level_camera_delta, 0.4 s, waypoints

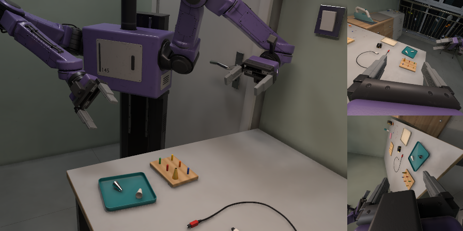R -185 369 845, 60 41 -68, -59 81 -3, 94. L 220 270 891, -67 36 -65, -70 -3 71, 94. Camera 527, 3 39 92, 100 -7 0

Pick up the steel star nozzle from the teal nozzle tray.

R536525509477490531500 L500500500
